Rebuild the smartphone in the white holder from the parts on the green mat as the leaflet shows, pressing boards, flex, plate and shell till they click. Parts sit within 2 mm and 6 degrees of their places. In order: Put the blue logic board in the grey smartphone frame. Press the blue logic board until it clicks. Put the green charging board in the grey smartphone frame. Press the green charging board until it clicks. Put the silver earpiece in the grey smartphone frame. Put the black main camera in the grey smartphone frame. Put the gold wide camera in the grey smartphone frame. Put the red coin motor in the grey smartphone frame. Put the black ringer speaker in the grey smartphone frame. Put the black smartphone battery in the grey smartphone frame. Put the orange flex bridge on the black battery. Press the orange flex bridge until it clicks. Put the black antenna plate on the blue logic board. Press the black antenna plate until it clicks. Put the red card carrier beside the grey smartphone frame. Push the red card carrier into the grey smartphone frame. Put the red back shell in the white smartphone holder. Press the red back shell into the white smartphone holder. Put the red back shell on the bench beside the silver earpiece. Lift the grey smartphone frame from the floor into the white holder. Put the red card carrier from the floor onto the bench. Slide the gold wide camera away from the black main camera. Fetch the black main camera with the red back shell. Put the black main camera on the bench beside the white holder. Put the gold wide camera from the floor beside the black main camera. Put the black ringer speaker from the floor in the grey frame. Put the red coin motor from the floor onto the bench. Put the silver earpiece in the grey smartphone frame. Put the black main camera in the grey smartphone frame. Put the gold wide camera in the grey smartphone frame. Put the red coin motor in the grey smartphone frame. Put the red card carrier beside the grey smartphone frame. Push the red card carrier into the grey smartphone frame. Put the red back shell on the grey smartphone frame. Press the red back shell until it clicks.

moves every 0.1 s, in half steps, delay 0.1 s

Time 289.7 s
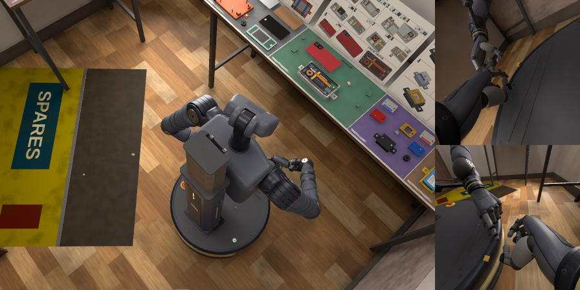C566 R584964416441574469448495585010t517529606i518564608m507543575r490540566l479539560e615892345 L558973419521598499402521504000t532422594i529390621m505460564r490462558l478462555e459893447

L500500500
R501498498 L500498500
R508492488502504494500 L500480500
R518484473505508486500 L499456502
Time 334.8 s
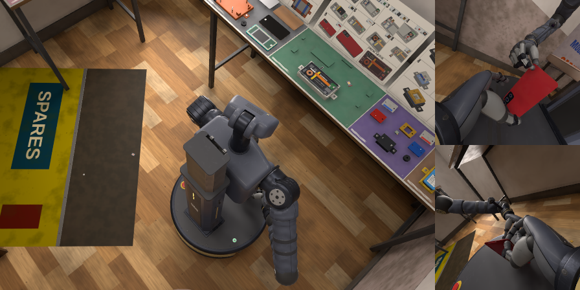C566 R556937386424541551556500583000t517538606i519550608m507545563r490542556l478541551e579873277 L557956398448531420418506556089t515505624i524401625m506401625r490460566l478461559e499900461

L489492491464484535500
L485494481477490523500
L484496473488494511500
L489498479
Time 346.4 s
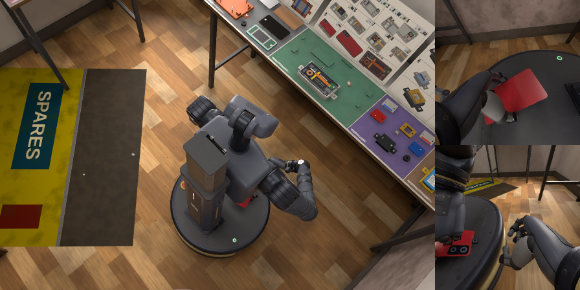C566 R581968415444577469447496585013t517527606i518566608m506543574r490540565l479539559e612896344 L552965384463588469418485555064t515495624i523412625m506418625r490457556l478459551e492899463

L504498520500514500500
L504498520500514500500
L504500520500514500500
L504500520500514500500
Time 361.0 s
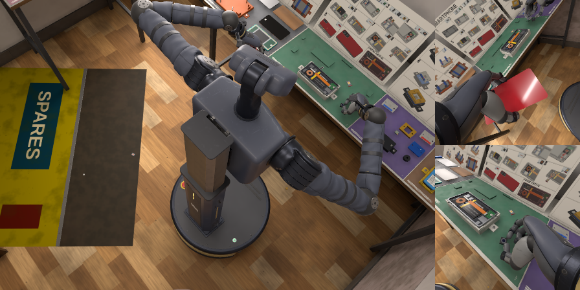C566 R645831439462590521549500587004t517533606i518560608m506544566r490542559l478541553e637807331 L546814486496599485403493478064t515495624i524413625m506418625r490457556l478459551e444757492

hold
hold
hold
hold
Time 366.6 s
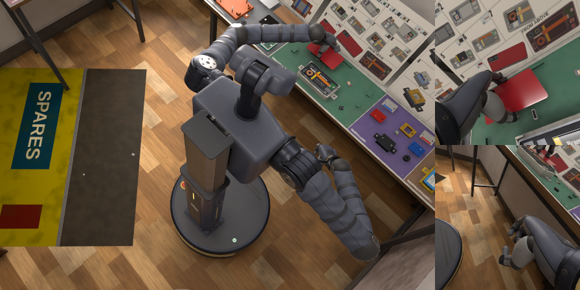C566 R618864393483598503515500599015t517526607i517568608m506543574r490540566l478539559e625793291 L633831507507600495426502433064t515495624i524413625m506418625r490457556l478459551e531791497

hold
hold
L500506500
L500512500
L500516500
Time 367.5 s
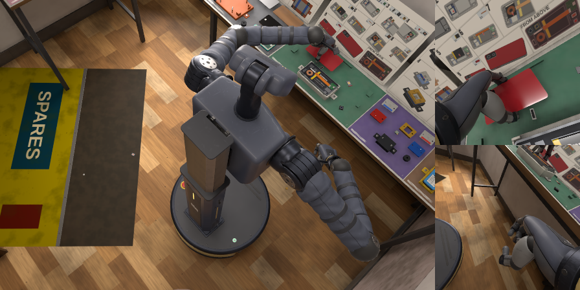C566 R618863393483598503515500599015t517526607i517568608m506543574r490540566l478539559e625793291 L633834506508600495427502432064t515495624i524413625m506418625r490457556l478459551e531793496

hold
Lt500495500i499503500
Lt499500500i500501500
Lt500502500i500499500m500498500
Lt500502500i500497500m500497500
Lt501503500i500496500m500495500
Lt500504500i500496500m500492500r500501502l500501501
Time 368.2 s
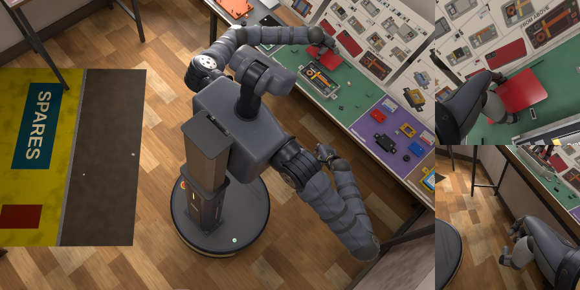C566 R618863393483598503515500599015t517526607i517568608m506543574r490540566l478539559e625793291 L633834506507600495427502432070t515497624i524410625m506416625r490457556l478459551e530793496

Lt500502500i500498500r501503503l501503503
Lt500499500i499500500r500502506l501502505
Li500501500r500501504
Lr500500503
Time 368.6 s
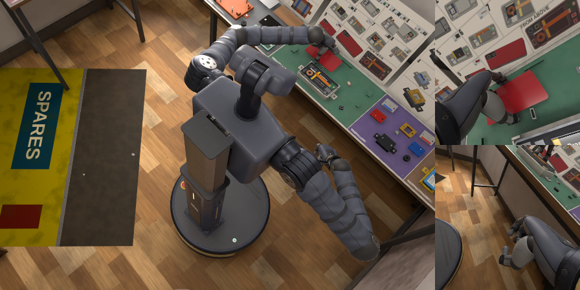C566 R618863393483598503515500599015t517526607i517568608m506543574r490540566l478539559e625793291 L633834506507600495427502432076t515499624i524407625m506409625r490460560l479461555e530793496

L500500500r500500502l500499503
Lr500500502l500500504
Lr500500502l500500502
Lt500507500i500493500m500492500r500500502l501500501
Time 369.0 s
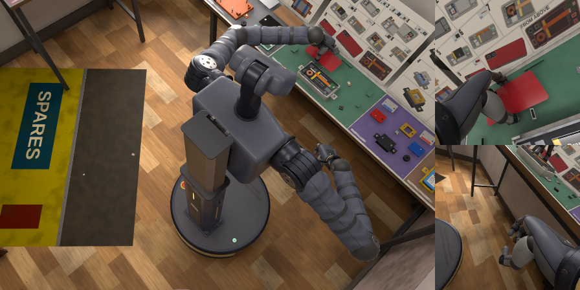C566 R618863393483598503515500599015t517526607i517568608m506543574r490540566l478539559e625793291 L633834507507600495427502432075t515499624i524408625m506409625r490460563l478461559e530793496

Lr500500502l501500501
Lr500500502
hold
hold
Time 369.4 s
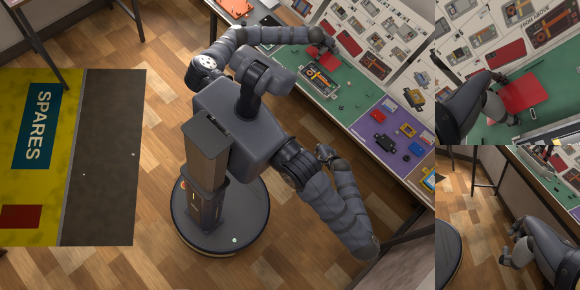C566 R618863393483598503515500599015t517526607i517568608m506543574r490540566l478539559e625793291 L633834506507600495427502432090t515506624i524401625m506401625r490460566l479461560e530793496

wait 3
L500478500
L500454500
L496438499500502500500
L486438495502504501500
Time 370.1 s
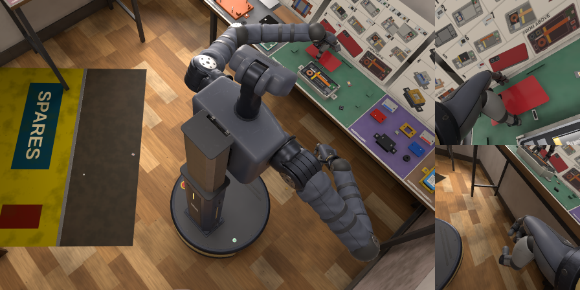C566 R618863393483598503515500599015t517526607i517568608m506543574r490540566l478539559e625793291 L633827506508600495427502432090t515506624i524401625m506401625r490460566l479461560e531791497

L458448487500512503500e463476526
L428462479499522502500
L409474473499528502500
L402482469499530502500
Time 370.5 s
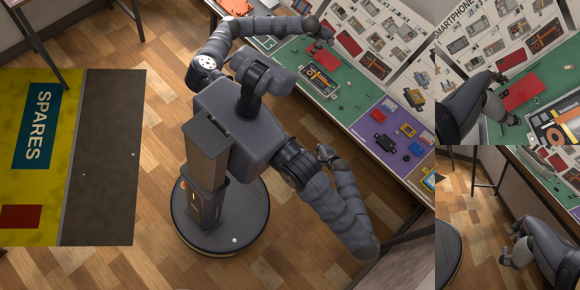C566 R618864393483598503515500599015t517526607i517568608m506543574r490540566l478539559e625793291 L622817503506600495419502441090t515506624i524401625m506401625r490460566l479461560e523787502

L399486467497532503500
L399488467497532503500
L397492468496530502500
L397494468496526502500e394478505
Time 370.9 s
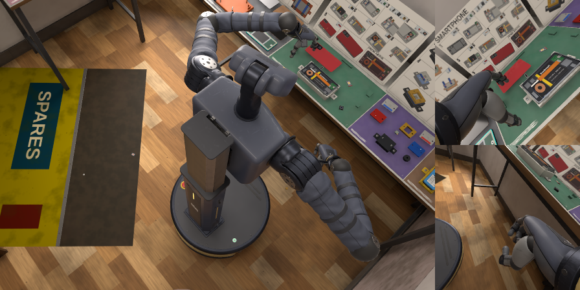C566 R618863393483598503515500599015t517526607i517568608m506543574r490540566l478539559e625793291 L601814496504600493408501460090t515506624i524401625m506401625r490460566l479461560e502786506

L397498468496524502500
L397500468496524502500
L397500468494524500500
L397502468494522500500
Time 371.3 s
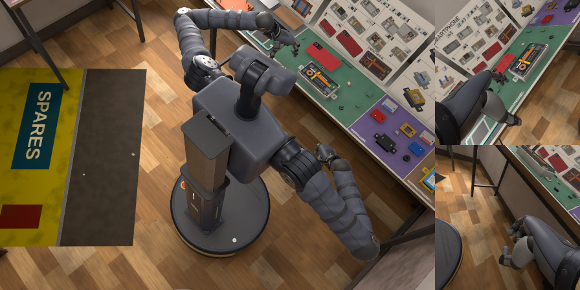C566 R618863393483598503515500599015t517526607i517568608m506543574r490540566l478539559e625793291 L579813489502600491403500477090t515506624i524401625m506401625r490460566l479461560e480781506

L397504468496522499500
L402510467496522499500
L414532467496520502500
L431560469496518502500
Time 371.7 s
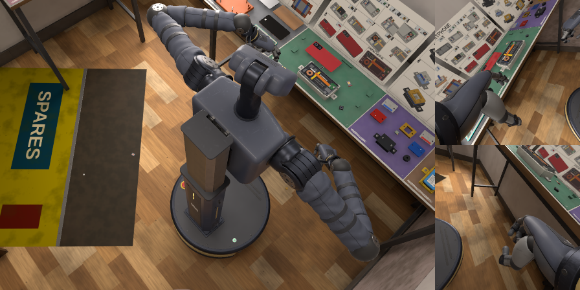C566 R618863393483598503515500599015t517526607i517568608m506543574r490540566l478539559e625793291 L558815482501599488400500493090t515506624i524401625m506401625r490460566l479461560e456769499

L457584473497514500500
L480598477498508499500
L492604479500506500500
L494604479500506500500
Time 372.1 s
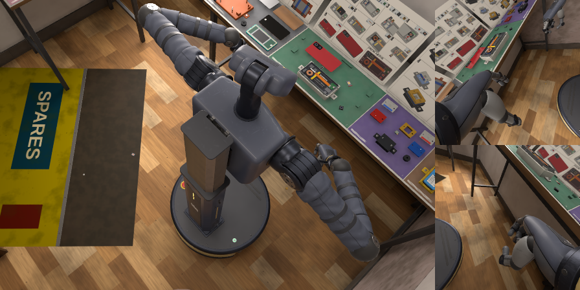C566 R618863393483598503515500599015t517526607i517568608m506543574r490540566l478539559e625793291 L550834477500599487400500502090t515506624i524401625m506401625r490460566l479461560e449765495

L496600480500506500500
L495590482500504500500
L496570486500504500500
L497548492
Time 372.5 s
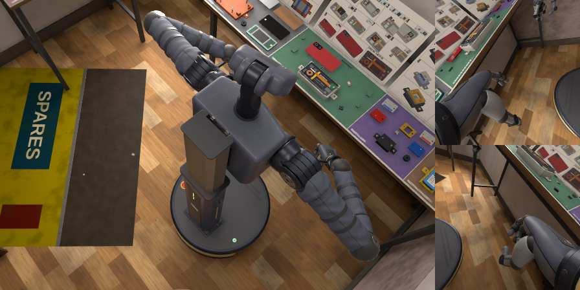C566 R618863393483598503515500599015t517526607i517568608m506543574r490540566l478539559e625793291 L549854473499599486400500506090t515506624i524401625m506401625r490460566l479461560e452775496

L498522496
hold
L500500500
hold
hold
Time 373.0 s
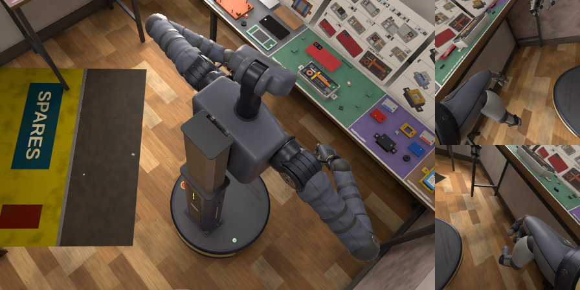C566 R618863393483598503515500599015t517526607i517568608m506543574r490540566l478539559e625793291 L548859472499599486400500507090t515506624i524401625m506401625r490460566l479461560e453779496

Lt500501500i498499500m500506500
Lt500503500i496497500m499524494
Lt500505499i493495499m499546475
Lt500505499i493495499m500544458
Lm500528459
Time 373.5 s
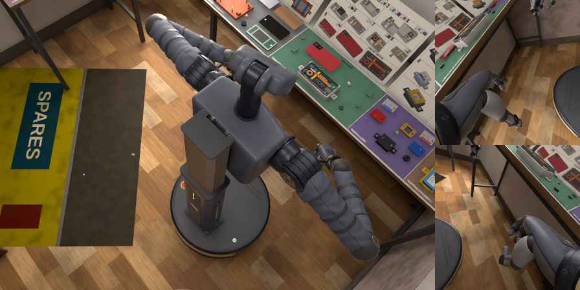C566 R618863393483598503515500599015t517526607i517568608m506543574r490540566l478539559e625793291 L548859472499599486400500507081t515509624i520397625m506429617r490460566l479461560e453779496

Lm501509480
Lm501502493
Lm500501496
hold
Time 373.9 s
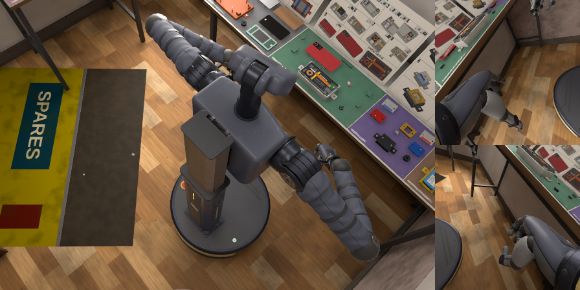C566 R618863393483598503515500599015t517526607i517568608m506543574r490540566l478539559e625793291 L548859472499599486400500507071t515512623i515396624m506456579r490460566l479461560e453779496

R500504500 L500502500
R500510500e502508501 L500508500e505506504
R500516500e502516501 L501516498e505514504
R500522500e500522500 L500522500e502522501
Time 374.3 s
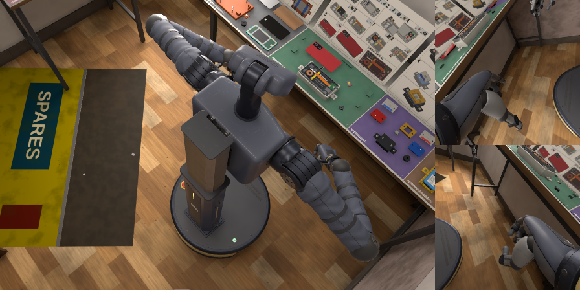C566 R618864393483598503515500599015t517526607i517568608m506543574r490540566l478539559e625794291 L548859472499599486400500507071t515512623i515396624m506457575r490460566l479461560e454779496

R500528500e500528500 L500528500e500530500
R500534500e500536500 L500536500e500536500
R500540500e500540500 L500540500e502540501
R500546500e499544502 L500546500e502544501
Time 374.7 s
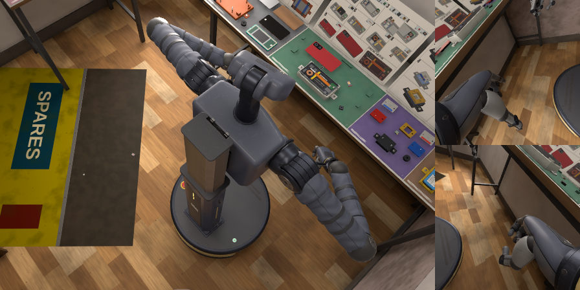C566 R618871393483598503515500599015t517526607i517568608m506543574r490540566l478539559e625800291 L549866472499599486400500507071t515512623i515396624m506457575r490460566l479461560e454785496

R500552500e499548502 L500552500e503548500
R500550500e499548502 L500552500e503550500
R500546500e499546502 L500548500e500546500
R500542500e500542500 L500542500e500542500
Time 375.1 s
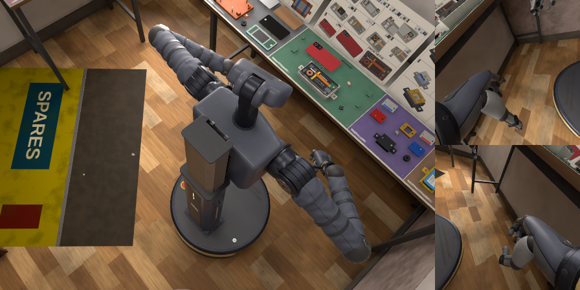C566 R618881393483598503515500599015t517526607i517568608m506543574r490540566l478539559e625810291 L549877472499599486400500507071t515512623i515396624m506457575r490460566l479461560e454795496

R501540498e500542500 L500540500e500540500
R501540498e500542500 L500540500e498542499
R500542500e500542500 L498542499e498542499
R500540500e502540501 L498540499e500540500
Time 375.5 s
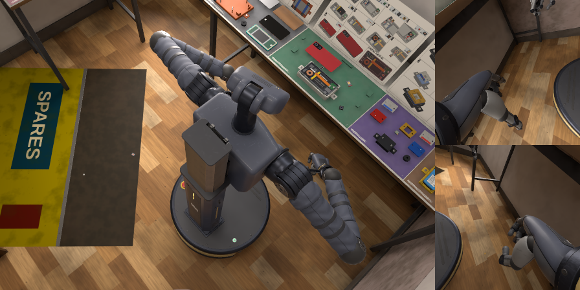C566 R618890393483598503515500599015t517526607i517568608m506543574r490540566l478539559e625819291 L549886472499599486400500507071t515512623i515396624m506457575r490460566l479461560e454804496

R500542500e500542500 L500540500e500542500
R500544500e500544500 L500542500e500544500
R500546500e500546500 L500546500e500546500
R500546500e500546500 L502546501e502546501
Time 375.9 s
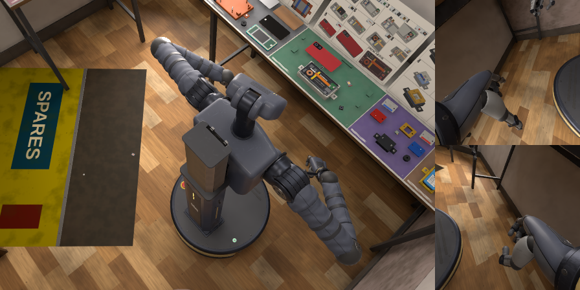C566 R618900393483598503515500599015t517526607i517568608m506543574r490540566l478539559e625828291 L548895472499599486400500507071t515512623i515396624m506457575r490460566l479461560e454813496

R500542500e500544500 L500544500e500544500
R500544500e500544500 L500544500e500544500
R500542500e500544500 L500542500e500544500
R500544500e500544500 L500544500e500544500
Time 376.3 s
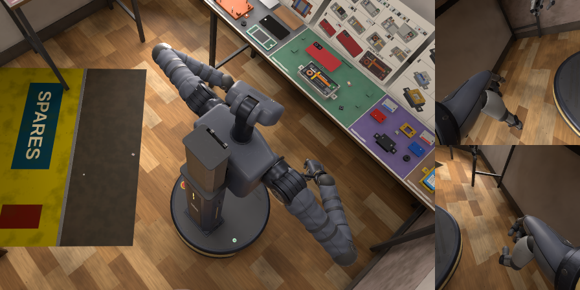C566 R618909393483598503515500599015t517526607i517568608m506543574r490540566l478539559e625838291 L549905472499599486400500507071t515512623i515396624m506457575r490460566l479461560e454823496

R500542500e500542500 L500542500e500542500
R500542500e500542500 L500542500e500542500
R500544500e500544500 L500542500e500544500
R500542500e500544500 L500542500e500544500
